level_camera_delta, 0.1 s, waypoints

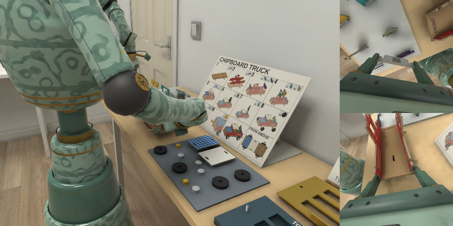R -4 413 825, -36 62 70, 89 0 45, 91. L -183 337 1130, 0 100 1, -26 1 -97, 91. Base. Camera 450, 0 39 92, 100 0 0

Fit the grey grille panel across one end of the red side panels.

R500500500500500500490 L525496477500520500490 B500500500
